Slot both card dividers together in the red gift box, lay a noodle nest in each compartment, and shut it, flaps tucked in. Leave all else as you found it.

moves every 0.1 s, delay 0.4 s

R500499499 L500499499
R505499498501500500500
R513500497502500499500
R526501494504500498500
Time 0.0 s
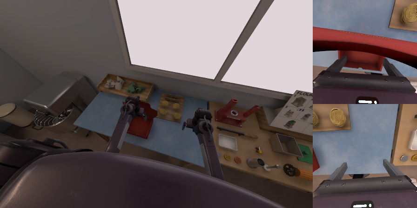C555 R567677317500600500598500479110e565626226 L469683342500600500598500479110e455626253 E514554

R538500491506500497500
R544499490507500497500
R545499491507500497500
R542499492507500497500
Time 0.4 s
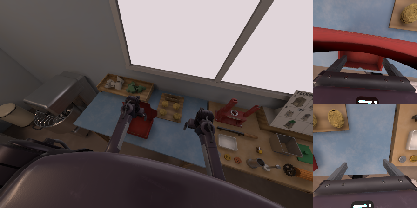C555 R571677316501600502598500479110e565626225 L469683342500600500598500479110e455626253 E514554

R538498492506500497500
R528498493505500497500
R518500494503500498500
R509500496
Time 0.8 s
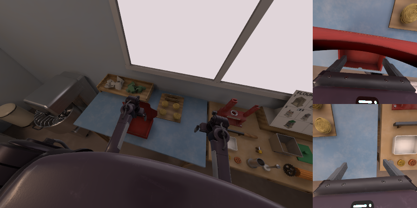C555 R590677313505599512598498479110e564626220 L469683342500600500598500479110e455626253 E514554

R503499498501501499500
hold
R500499499500500500500
hold
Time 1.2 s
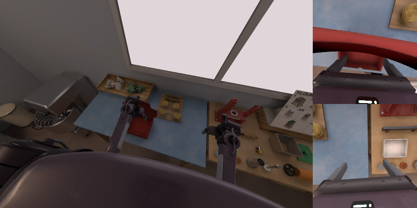C555 R602677311508598518598496479110e561626218 L469683343500600500598500479110e455626253 E514554

hold
B501500504
B505500513
B510501525
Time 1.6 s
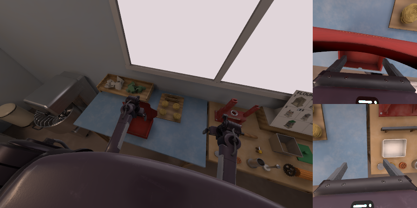C555 R602677311508598519598496478110e561626217 L469683343500600500598500479110e455626253 E514554

R499500501 B514502537
B518502548
B522502557
B524503565
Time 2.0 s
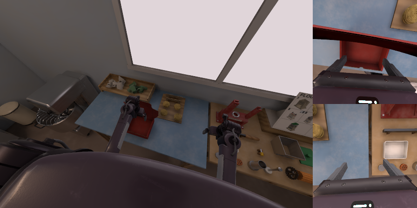C554 R602677312508598519598496478110e561626217 L469683343500600500598500479110e455626254 E514554

B526504570
B528504574
B528504575
B527504573
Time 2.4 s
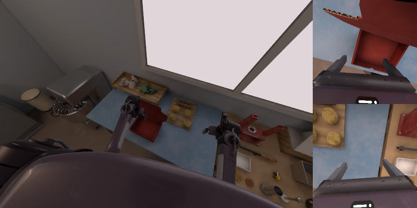C555 R602677311508598519598496478110e561626215 L469683343500600500598500479110e455626253 E514554

B526503570
B524503564
B521503557
B517502548
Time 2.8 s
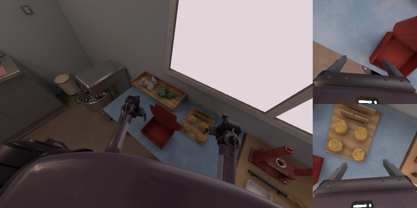C555 R602677311508598519598496478110e561626214 L469683342500600500598500479110e456626253 E514554

B514501537
B510501525
B505500512
hold
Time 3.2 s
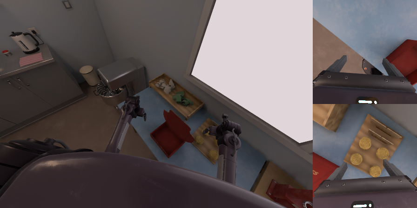C555 R602677311508598519598496478110e561626214 L469683342500600500598500479110e455626252 E514554

hold
hold
hold
hold
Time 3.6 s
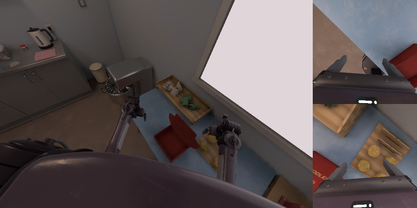C555 R602677310508598519598496478110e562626216 L469683342500600500598500479110e455626252 E514554

E497500
E478497
R500499498 E448492
E418487
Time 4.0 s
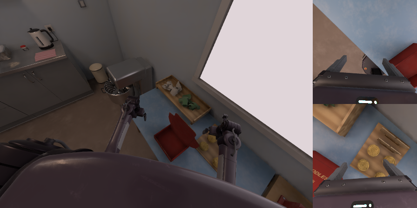C555 R602677311508598519598496478110e561626218 L469683343500600500598500479110e455626253 E514554

E403485
E409486
E436491
hold
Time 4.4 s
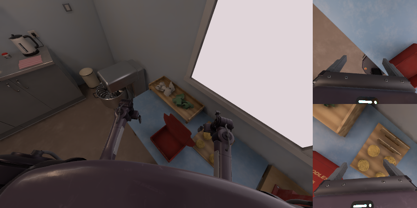C554 R591678322506598520600496491110e563626224 L455684336500600500600500492110e453626246 E506553

hold
hold
hold
hold
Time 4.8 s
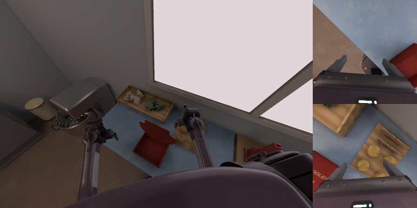C550 R553679345498598520596496527110e561628243 L421685310500600500596500527110e451627224 E486550

hold
R504494501500495497487 L501497499504502503496
R509488504500490494467 L501494499509503506490
R514485506499487493500 L503492499512504508500
R516486508498485492460 L504491501514505509483
R519488510496484491460 L505490501516505509500
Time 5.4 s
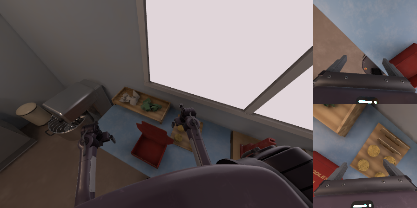C550 R550679346498598520595496530110e561628244 L419685308500600500595500530110e451627223 E484550

R521490512495485490460 L506489501517504508490
R522492512494486490460 L508488501517503505500
R523496510492487491460 L509487500517502501490
R523497510490487491461 L511486499517499497500
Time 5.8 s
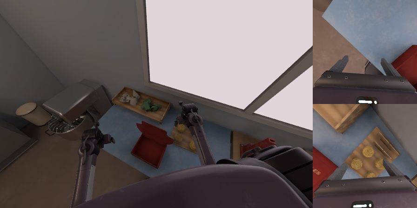C550 R555673349504598519587487547103e566628249 L420682308489598517597507524093e448627211 E484550

R521497510490487491473 L513485499516497492490
R520498510489488491500 L513485499515497489500
R521499509488489491500 L512485499513497487491
R520498509488490492500 L512485498511497486500e534497503
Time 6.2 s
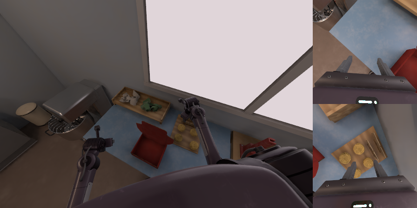C550 R565670355515598512572480567045e571626259 L423677309482589541597509522073e446625196 E484550

R519497508487490492500 L511486498509497485490
R517497507487490492500 L509488497507498486500
R516497506487492492500 L508489498505499488500e505501507
R513497504489494493500 L507492497503499490500e494502502
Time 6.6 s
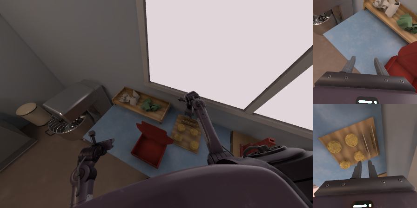C550 R574670360528596499555484582018e575623272 L428670309492579560596489527054e463623191 E484550

R509497502493495495500 L505495497502500493500e492502500
R504498500497497497500 Le495501501
R501498499499499499500 L500499498500500499500
hold
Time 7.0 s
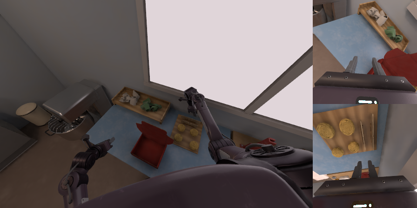C550 R582669364541590485542496591018e577618283 L433664309505572569590467528044e471622193 E484550

hold
hold
hold
R498499498
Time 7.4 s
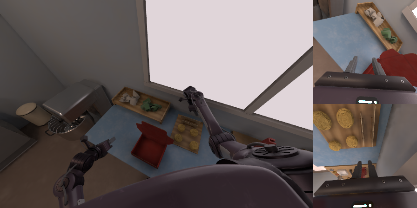C550 R585669365547586481537500593018e578615287 L435663308509570570588461528044e469622193 E484550

R498498497 L499499498
hold
hold
hold
R499501499 L499502499
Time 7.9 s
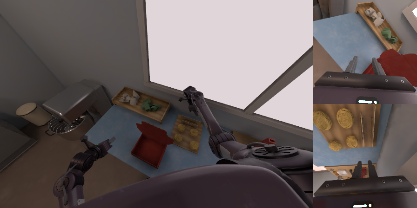C550 R584669365547587481537500593018e578615287 L435663308509571570588461528044e469622193 E484550

R499506499e499506502 L499507499e498508501
R499512498e499514501 L499513499e498516501
R500518498e500519501 L500519499e499520501
R500524499e500519502 L500523499e500521501
R500525499e499519502 L500525498e500521501
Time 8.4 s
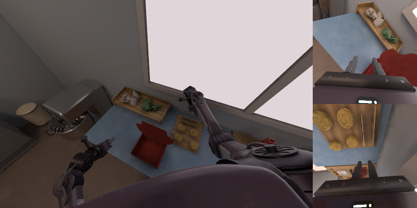C550 R584669364547587481537500593018e578615287 L434663308509571570588461528044e469622193 E484550

R500521499e499519502 L500522499e499521501
R499518499e499519502 L500519499e499521501
R499518499e500519501 L499518499e499521501
R499518499e500519501 L499519498e499521502
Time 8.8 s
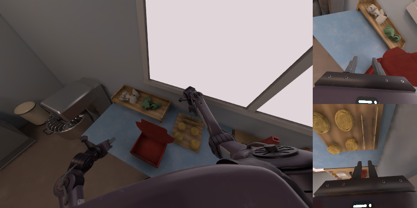C550 R584670364547587481537500593018e578615287 L434664308509571570588461528044e469622193 E484550

R500519498e499519502 L499520499e499521502
R500519498e499519502 L500520499e500521501
R499519499e500519502 L500519499e499521501
R499518499e500519502 L500519499e499521501
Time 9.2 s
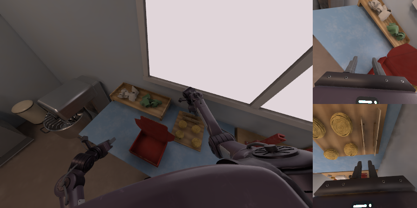C550 R584670364546587481537500593018e578615287 L434665308509571570588461528044e469622193 E484550

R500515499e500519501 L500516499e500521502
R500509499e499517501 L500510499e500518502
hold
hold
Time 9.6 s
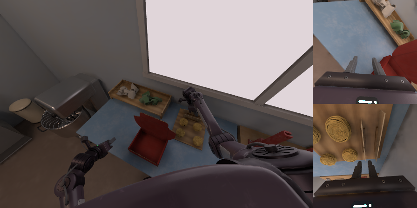C550 R584670364546587481537500593018e578615287 L434665308509571570588461528044e469622193 E484550

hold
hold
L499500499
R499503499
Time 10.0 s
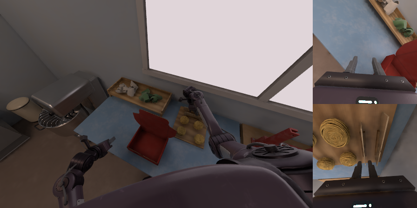C550 R584668364546587481537500593018e578616287 L435663308509570570588461528044e469622193 E484550

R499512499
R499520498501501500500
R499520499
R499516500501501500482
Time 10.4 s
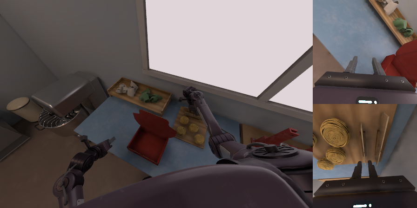C550 R584668364546587481537500593018e578615287 L434663308509571570588461528044e469622193 E484550

R499510500
R500504499500500500500
R500501499
hold
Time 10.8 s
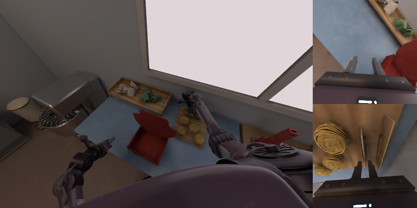C550 R584676364546587481538500593018e578615288 L434663308509571570588461528044e469622193 E484550

hold
hold
hold
R499497499
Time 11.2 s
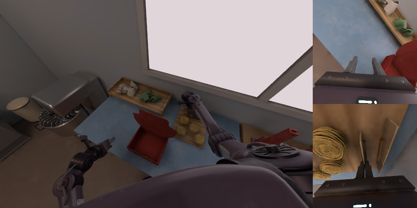C550 R584679365546587481538500592002e577615288 L434663308509571570588461528044e469622193 E484550

R500489499
R501480499
R500471499
R500470500502498499500
R501480500507494498500
R502491500512491498500
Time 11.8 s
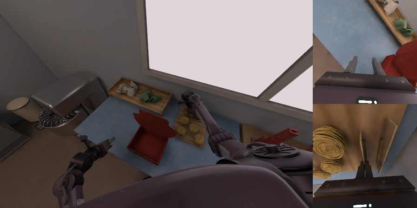C550 R584677365546587481538500592002e577615288 L434663308509571570588461528044e469622193 E484550

R502495498514489498500
R500495495514488499500
R497495491514489500500
R494495486515490502500
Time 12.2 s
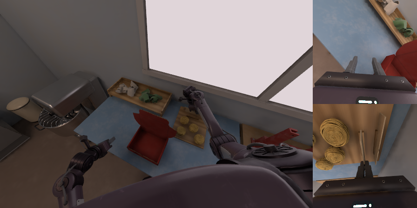C550 R584666365548587488534494594002e580616285 L434663308509571570588461528044e469622193 E484550

R492496480515490504500
R490495474515491506500
R487495467514492508500
R483495461513493509500
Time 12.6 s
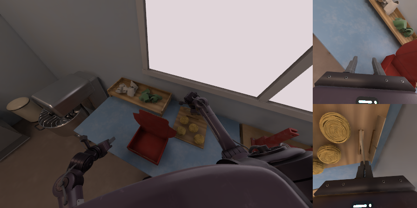C550 R584664363549586515518473595002e590618272 L434663308509571570588461528044e469622193 E484550

R479495456512493511500
R477496455511494512500e546446476 L500499499500500499497
R479497458510495512500 L503495498499499495500
R480499460509495511500 L505492497498498491504
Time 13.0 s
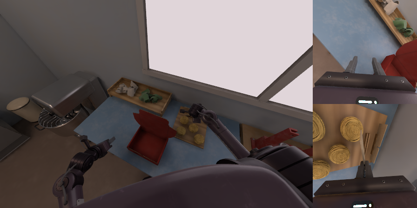C550 R580663352537584541509454588002e605613253 L434663308509571570588461528044e469622193 E484550

R480499460508495511500e523454519 L507490497498497489500
R482497460509495511500e509477503 L509490497497497487500
R482495459510495511500e503492492 L510488495497497486496e487506509
R478494458510495511500e500500492 L510487493496497485500e475506504
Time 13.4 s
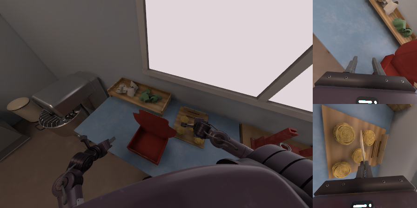C550 R571661334517580557511441580002e625590244 L435662308511570570586458528044e469623195 E484550

R472495459511494512500e497507494 L511486494495498483497e468505505
R463495466510492513500e494513492 L511486495494499482500e465504506
R455496474509491513500e491519485 L511487496493499483500e461502505
R447496484507490512500 L511488496493500483500e455499500
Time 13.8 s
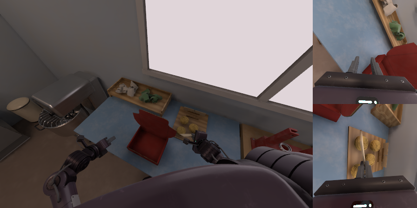C550 R562660315498574567515434573002e631576247 L439658307521570568575444534034e467624199 E484550

R442495493506488511500 L512489495492501483496e450494497
R440496502504488510500 L511489494492501483500e451491498
R442497509503488508500 L511488494492502483500e456490500
R445497514502488507500 L511488495492503484500e461489504
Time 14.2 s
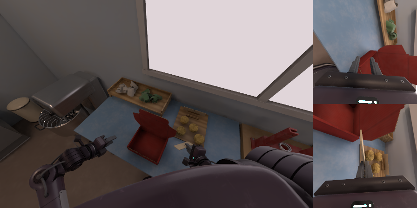C550 R548658300477561576521427565002e629581243 L444652305537568563558430542031e452626200 E484550

R446497516502488507500 L511489495491503484496e467488506
R446498516502489506500 L512490493491504484500e471489507
R446498516502489506500 L512490493491505485500e474489508
R446498515502489506500 L511489493491505485500e476489509
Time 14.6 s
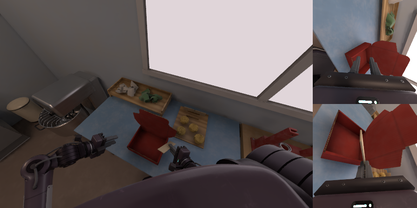C550 R522656300456551574521426564002e622594239 L449647304555563555539423550027e432623199 E484550

R447498515502489506500 L509489494492504486500e480490509
R449497514501489506500 L507492495494504489500e486493508
R455496513501490505500 L506494497496503493500e491495507
R469497509501493504500 L503497498498501497500
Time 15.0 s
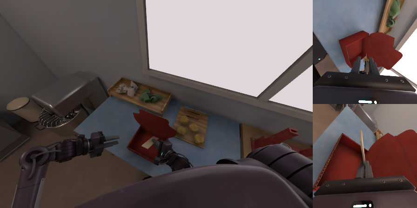C550 R498655306439543567518426565002e612607243 L455642301572555543524423559023e419618202 E484550

R482498505501496502500
R494499502500498501500 L502499498500500500500
hold
hold
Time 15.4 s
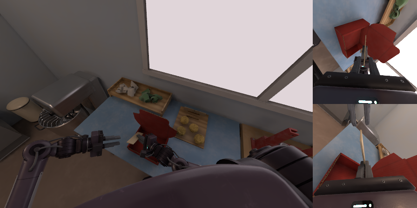C550 R475654312426535557515426565002e599617250 L458639299583545534514425565023e412614204 E484550

R501500501
hold
hold
hold
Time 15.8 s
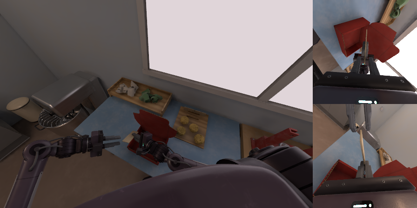C550 R470653313423533554514426566002e596619253 L458639299583545534514426565023e412614204 E484550

hold
R502499499 L502499499
R503499499
L502499499
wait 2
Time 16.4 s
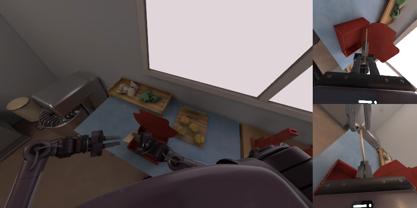C550 R470653314423533554514426566002e596619253 L458639299583545534514426565023e412614204 E484550

L510505503e497499504
L519510508e495498506
R501500500 L520510509500500500500e495498508
L518508508500500500477e495497508
